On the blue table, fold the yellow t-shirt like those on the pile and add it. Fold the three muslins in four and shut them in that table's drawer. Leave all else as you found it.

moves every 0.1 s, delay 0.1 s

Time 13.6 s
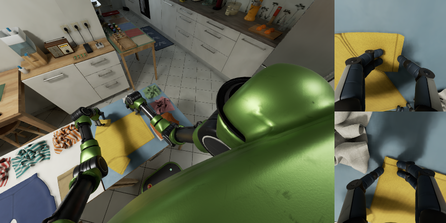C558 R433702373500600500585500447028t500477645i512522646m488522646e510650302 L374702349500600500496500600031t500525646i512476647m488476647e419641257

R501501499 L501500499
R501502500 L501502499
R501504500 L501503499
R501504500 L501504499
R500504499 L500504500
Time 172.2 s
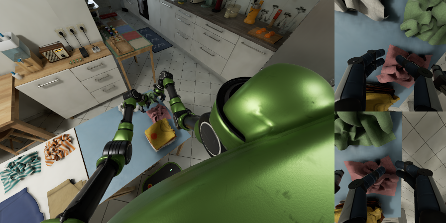C558 R482690399500600500581500559022t500480645i512519646m488519646e521639326 L454690378501600500569499572023t500521646i512480647m488480647e444628278

hold
hold
R500503498500497500500 L500503498500501500500
R500508498500493500500 L501508498500502500500
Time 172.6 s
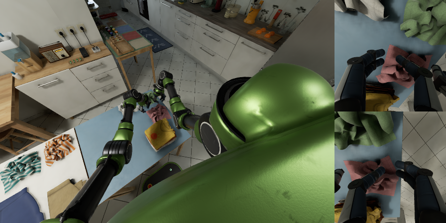C558 R482690399500600500580500560022t500480645i512519646m488519646e521639327 L454690378500600500569500572024t500521646i512480646m488480646e444628279

R500514498500490500500 L501514498500503500500
R499517498501489500500i500501500 L502517498
R499518498501489500500 L502518498500503500500
R499517498501490500500 L501517498
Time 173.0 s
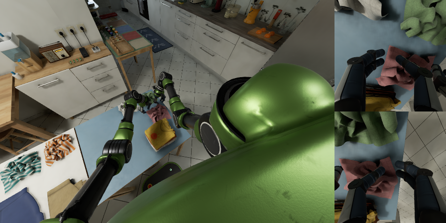C558 R482694399500600500574500567022t500480645i512519646m488519646e520638328 L455694378500600500571500571024t500521646i512480646m488480646e444627280

R499515497500492500500 L501515498501502500500
R499512497 L500512498
R499509497 L500510498
R498507498 L500507499
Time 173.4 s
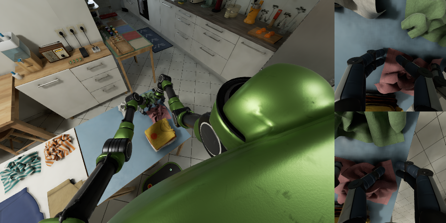C558 R482700399500600500568500574023t500480645i512520646m488519646e519637329 L455700378500600500572500569024t500521646i512480646m488480646e444626281

R499504498
R499502498
Rt500499501
hold
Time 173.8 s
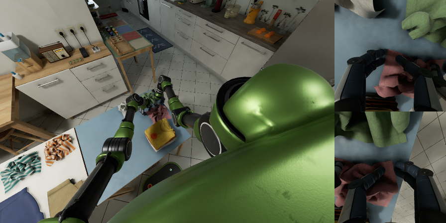C558 R481701399500600500567500574022t500481645i512520646m488519646e519637329 L455701378500600501572499569023t500520645i512480646m488480646e444625282

Rt500503499i500497499m500497499 Lt500496499i500503499m500502499
Rt500508497i500493498m500493498 Lt500499500i500502500m500502500
Rt500512496i500489497m500489497 Lt500496498i500503499m500503499
Rt500499501i500501501m500500501 Lt500492497i500506498m500506498
Rt500499501i500500501m500499500 Lt500499500i500501500m500500501
